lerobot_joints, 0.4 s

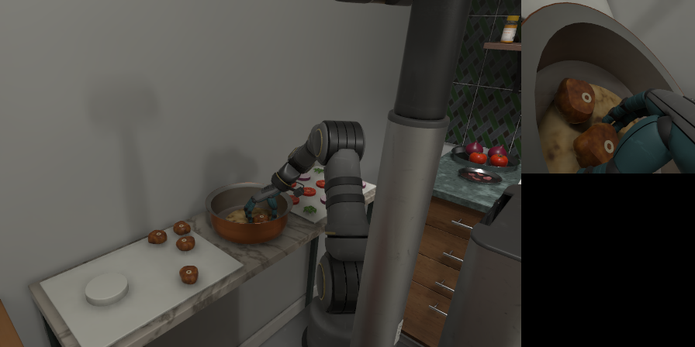R joints 44 31 5 92 42 60 -107, 467 -199 28, 1 1 -100, 71 70 1, 53, tips 13 7 105, 18 73 106, 4 72 105. Torso joints 452. Base. Camera -183 494 586, 63 -67 -40, -72 -70 2
{"j1.pos": 43.8, "j2.pos": 31.5, "j3.pos": 4.9, "j4.pos": 92.3, "j5.pos": 41.6, "j6.pos": 59.5, "j7.pos": -107.2, "grip.pos": 66, "thumb_x.pos": 13.2, "thumb_y.pos": 6.6, "thumb_z.pos": 104.6, "index_x.pos": 17.9, "index_y.pos": 72.6, "index_z.pos": 105.8, "middle_x.pos": 3.6, "middle_y.pos": 72.4, "middle_z.pos": 105.4, "t1.pos": 452.3, "forward.pos": 0.0, "left.pos": 0.0, "turn_left.pos": 0.0}

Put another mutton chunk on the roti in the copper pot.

{"j1.pos": 41.5, "j2.pos": 23.0, "j3.pos": 6.3, "j4.pos": 95.7, "j5.pos": 39.8, "j6.pos": 63.9, "j7.pos": -104.0, "grip.pos": 75, "thumb_x.pos": 12.2, "thumb_y.pos": 2.6, "thumb_z.pos": 104.6, "index_x.pos": 17.9, "index_y.pos": 75.6, "index_z.pos": 105.9, "middle_x.pos": 3.6, "middle_y.pos": 75.9, "middle_z.pos": 105.4, "t1.pos": 452.3, "forward.pos": 0.1, "left.pos": 0.1, "turn_left.pos": 0.0}
